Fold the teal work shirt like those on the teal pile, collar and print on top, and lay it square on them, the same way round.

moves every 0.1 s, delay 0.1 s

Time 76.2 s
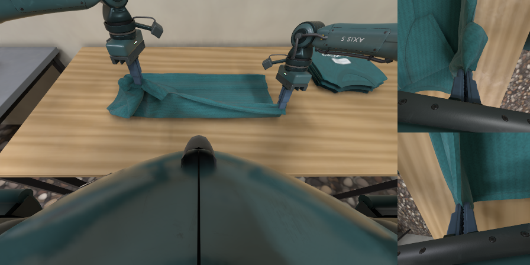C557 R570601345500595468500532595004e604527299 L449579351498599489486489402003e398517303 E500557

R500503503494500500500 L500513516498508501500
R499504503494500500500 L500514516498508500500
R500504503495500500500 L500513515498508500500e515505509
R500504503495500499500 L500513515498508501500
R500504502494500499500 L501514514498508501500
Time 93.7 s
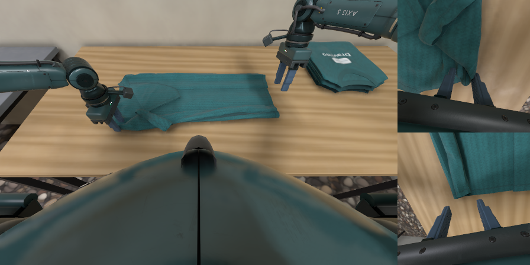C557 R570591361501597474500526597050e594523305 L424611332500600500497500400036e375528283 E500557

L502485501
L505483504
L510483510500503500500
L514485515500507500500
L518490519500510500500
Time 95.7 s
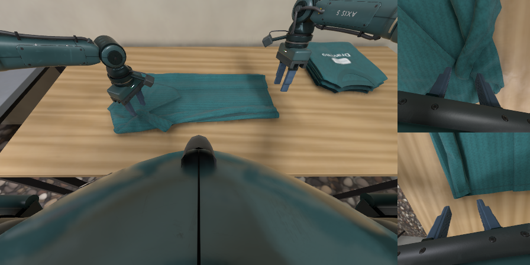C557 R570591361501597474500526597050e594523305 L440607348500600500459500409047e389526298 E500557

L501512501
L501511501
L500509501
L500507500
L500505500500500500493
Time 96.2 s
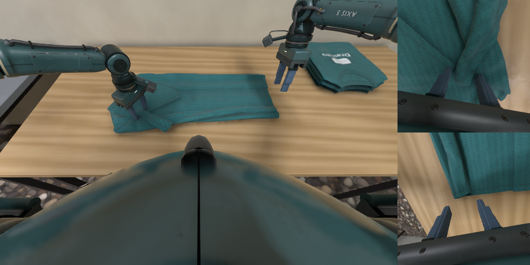C557 R570591361501597474500526597050e594523305 L440613348500600500457500410047e390529299 E500557

L501503501
L501501502500500500493
L502500503
L502499504500500500494
L501500504
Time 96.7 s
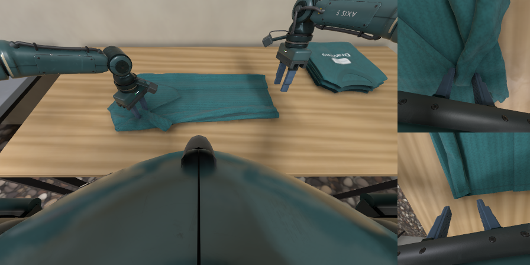C557 R570591361501597474500526597050e594523305 L441614349500600500457500410030e391530300 E500557

L501500503500500500494
L502500503
L502500503501500500494
L501501503
L501501503500500500492
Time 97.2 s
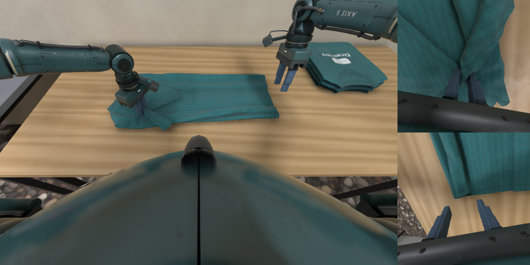C557 R570591361501597474500526597050e594523305 L442614351500600501457501410016e392530301 E500557

L502500505500500500492
L502500505
L502500503500500500495
hold
hold
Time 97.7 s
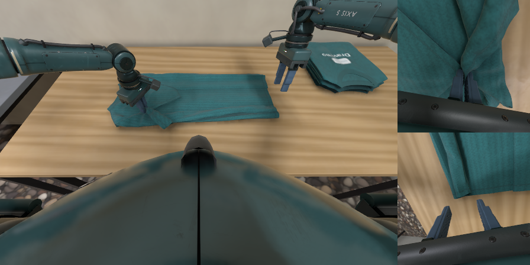C557 R570591361501597474500526597050e594523305 L443614352500600501457500410004e394531302 E500557

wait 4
L499498501
L499494502
L498491503
L498489503499500499500e499494499
L498489504e501492500
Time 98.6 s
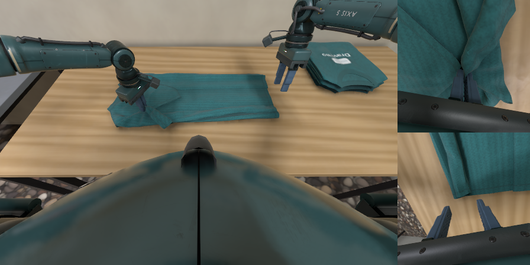C557 R570591361501597474500526597050e594523305 L442611353500600501457500410004e393529302 E500557

L498489505e501493500
L497491506
L497490507
L497492508
L497492509
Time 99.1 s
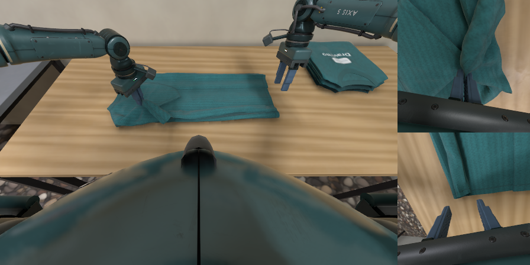C557 R570590361501597474500526597050e594523305 L441606356501600500457500410004e394527302 E500557

L496493510
L496493511
L497494512
L497496511
L497498511
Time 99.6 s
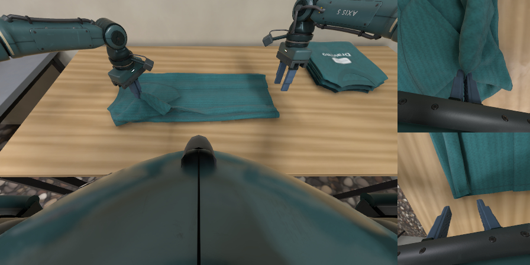C557 R570591361501597474500526597050e594523305 L439602361501600500457500410004e396526303 E500557

L497499511
L498500512
L499501512
L499501512
L498502511
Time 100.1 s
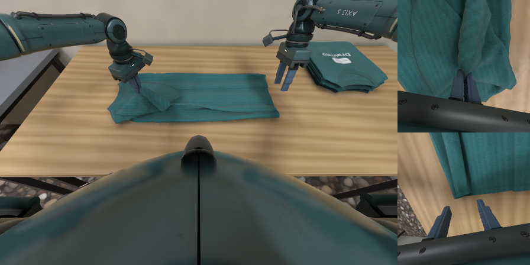C557 R570591361501597474500526597050e594523305 L438602367501600500457500410004e399528305 E500557

L498503510
L499503509
L499502508
L500502505
hold
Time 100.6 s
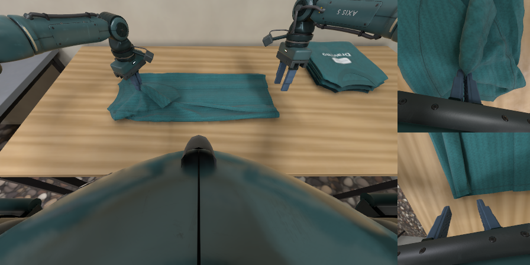C557 R570591361501597474500526597050e594523305 L437603372501600499457500410004e403530308 E500557

L500501501
hold
hold
hold
hold
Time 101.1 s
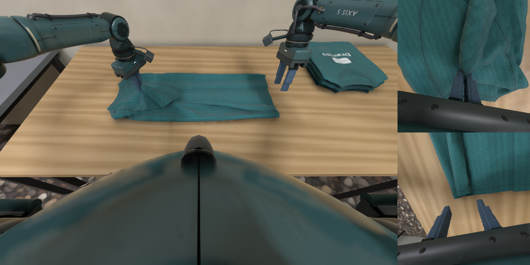C557 R570591361501597474500526597050e594523305 L437603373501600500457500410004e403530308 E500557

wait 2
L500500502
L500501505
L500503507500500501500
L501505509
L500505509e510501504
L500505509501500500500
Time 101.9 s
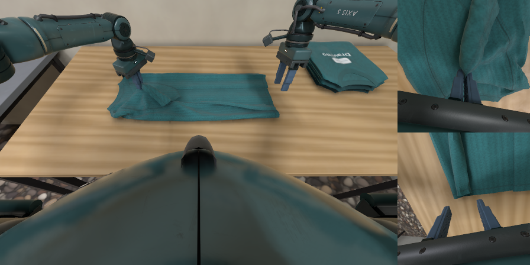C557 R570591361501597474500526597050e594523305 L437605375500600499457500410004e406531309 E500557

L500505508
L502507508
L502507508
L502507507
L502507506
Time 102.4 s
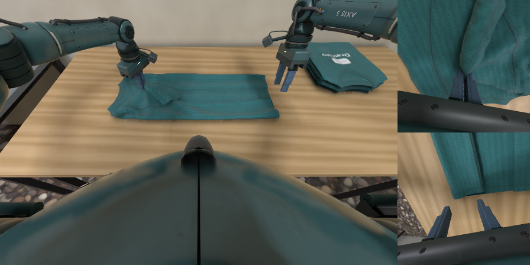C557 R570591361501597474500526597050e594523305 L437608380500600500457500410004e411534312 E500557

L501506505
L501505504
hold
L500502501
hold
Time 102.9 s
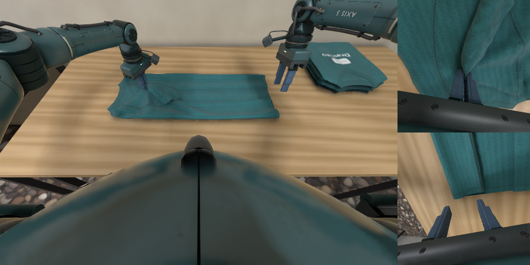C557 R570591361501597474500526597050e594523305 L438611382500600500457500410004e415537313 E500557

hold
hold
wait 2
L502500503500500501516
L504500506500500501530
L506501509
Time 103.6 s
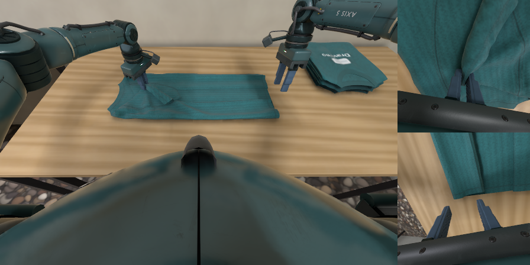C557 R570591361501597474500526597050e594523305 L439611383499600500457500410015e416537313 E500557

L505500510500500500524
L505500511
L505500511500500500508
L505498511
L504495509
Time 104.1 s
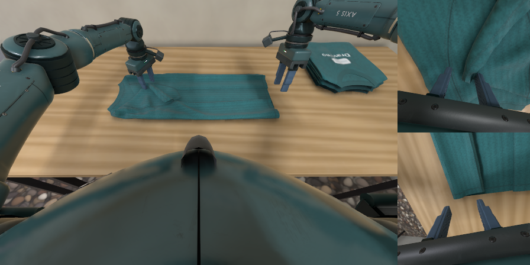C557 R570591361501597474500526597050e594523305 L441612388500600500457500410046e426541315 E500557

L503490506
L502485503
L500478499
L496474494500499500500
L490471489500495500500
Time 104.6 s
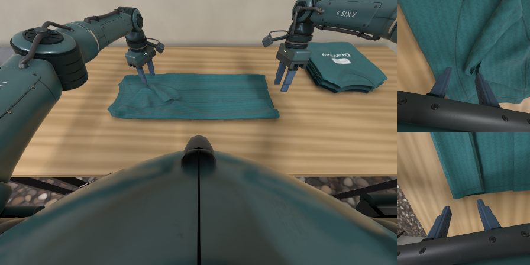C557 R570591361501597474500526597050e594523305 L442604389499600500457500410046e431539316 E500557

L486470485500490500500e461472491
L484473484500486500500
L485479484500487499500
L490489490499492499500
hold
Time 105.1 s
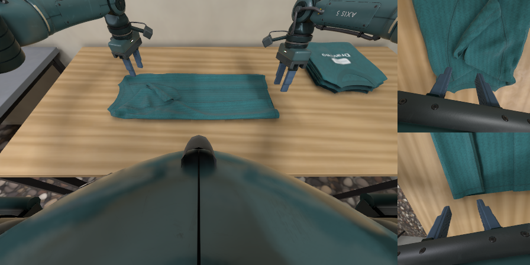C557 R570591361501597474500526597050e594523305 L435591382500600501474500403046e412527312 E500557

hold
L501500500
hold
B501502502
B503506505
B505512509
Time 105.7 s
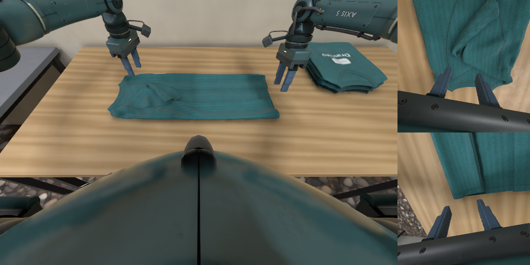C557 R570591361501597474500526597050e594523306 L435590382500600500475500403046e411526311 E500557

B506517512
B508521516
B510525519
B511528522
B512531524
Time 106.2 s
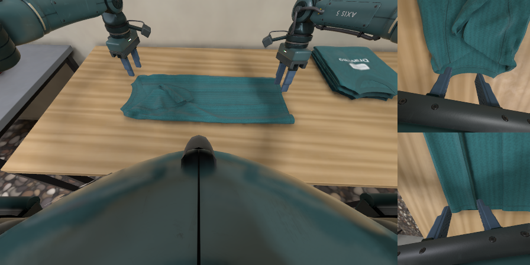C557 R570591361500597474500526597050e594523306 L435590382500600500475500403046e411526311 E500557

B513534526
B514537527
B514539529
B515540530
B515540531
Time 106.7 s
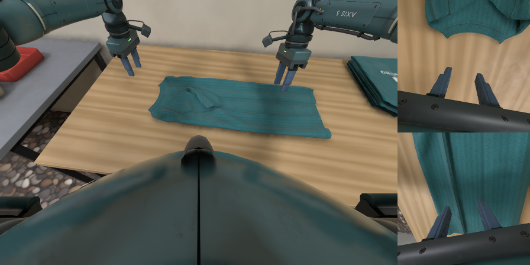C557 R570591361501597474500526597050e594523305 L435590382500600500475500403046e411526311 E500557

B515539530
B514538529
B514537528
B513535527
B513533525
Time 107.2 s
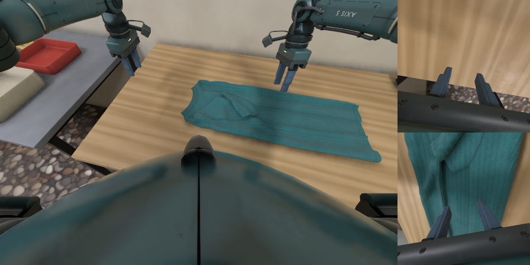C557 R570591361501597474500526597050e594523305 L435590382500600500475500403046e411526311 E500557

B512530523
B510526520
B508522517
B507518514
B505513510
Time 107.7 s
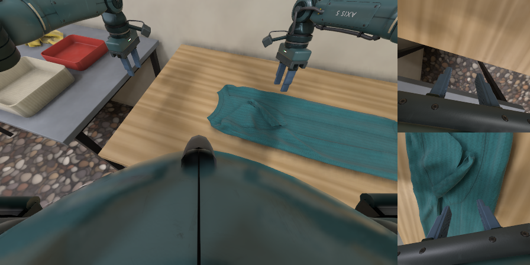C557 R570591361501597474500526597050e594523305 L435590382500600500475500403046e411526311 E500557

B504508507
hold
hold
hold
hold
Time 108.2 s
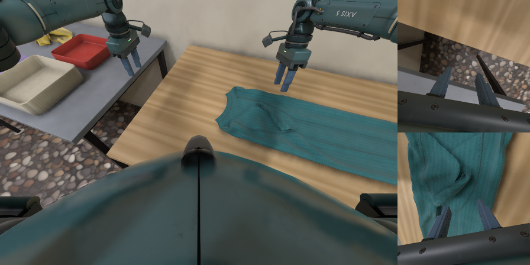C557 R570591361501597474500526597050e594523305 L435590382500600500475500403046e411526311 E500557

hold
R497500502501504500500 L508500495500497500500
R495500504502508499500 L518500489500494500500
R492500505502512498500 L527500483500490500500
R490500507503515498500 L532501479500487500500
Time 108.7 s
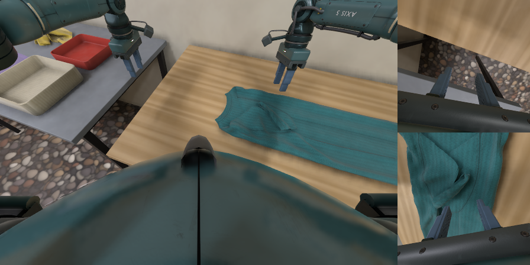C557 R569591361500597475505525597050e594523306 L438590380500600500479500402046e410525311 E500557

R489501508503517498500 L534501478500486500500
R489501508504517498500 L534500478500486500500e502493500
R489501508504517498500 L534500479500486499500e505491501
R490500507503517498500 L533501479499486499500
R490501507503517498500 L532502480499486500500
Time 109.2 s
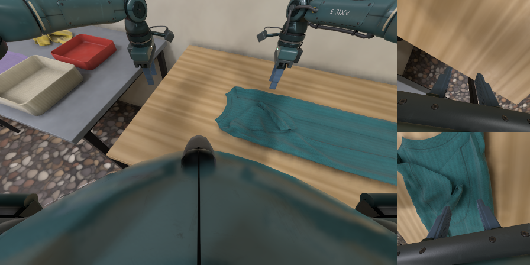C557 R564592365497598481534519592050e592523307 L456591369500600500503500400046e410522310 E500557

R489501507504516498500 L532501481500487500503
R490501507504516498500 L531501481500487500500
R490501507503517498500 L530501481500486500500e512494503
R490501508503517498500 L529502482500486500500e515494504
R490501507504517498500 L528502483500486500500e514495503
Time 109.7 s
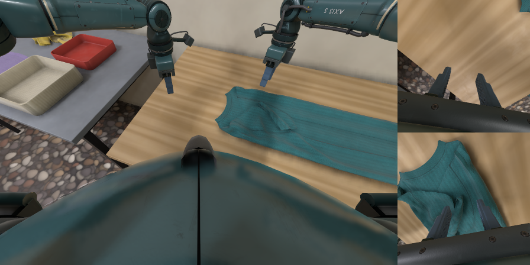C557 R558592369496599488561512578050e590522308 L472591359500600500527500404049e416520312 E500557

R490501507504517498500 L528502484500486499500e515498504
R490501507503517498500 L527502484500486499500e514497503
R491502507503516498500 L526502485500486500500
R491502507504516498500 L526502485499486500500
R491501507504517498500 L526502486500487500500
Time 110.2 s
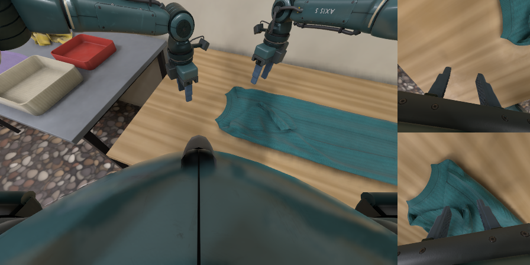C557 R553593373497600495582505557050e587521309 L486592351500600500550500413049e424518314 E500557

R490501507504517498500 L524503486500487500500
R490502507503517498500 L523503487500486500500
R491502507503516498500 L523503488500486500500
R492502506503517498500 L523503489500487500500e519497501
R491502506502517498500 L522503489500487500500
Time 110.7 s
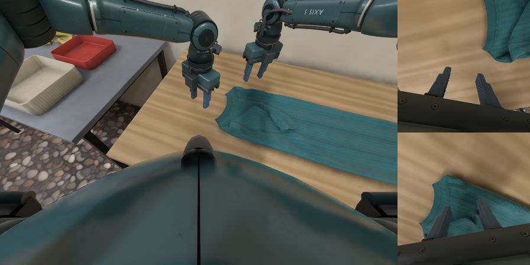C557 R548593376500600502595500530050e583520311 L499594344500600500570500428049e433518315 E500557

R490504506501517499500 L521504489500488500500
R490507505499517500500 L520507489500489499500
R491509505499517501500 L519509490500489499500
R491511505499517501500 L518510491500489500500
R491512505499517501500 L518512492500489500500
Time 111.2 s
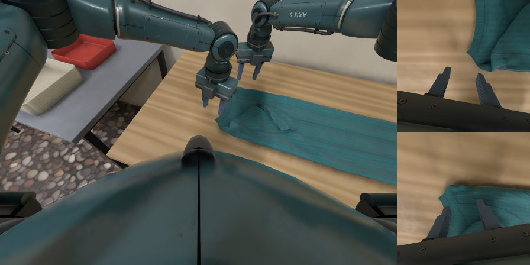C557 R543596379501600503600499499050e576522313 L510597338500600500584500445049e442518316 E500557

R491513504499517501500 L517513493500489500500
R491513504499515501500 L515512493500490500500
R493511504499513501500 L512510494500492500500e513501498
R495508503499509500500e489504502 L509508496500494500500e510501498
R496505501500506500500 L506505498500495500500
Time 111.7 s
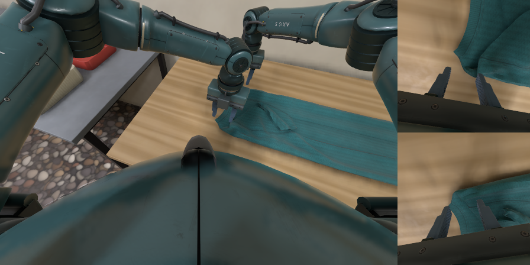C557 R539603381500600500595500469050e568528316 L519603334500600500593500462049e451521315 E500557

R497502501500504500500
hold
R500500500500500500500
L500500500
hold
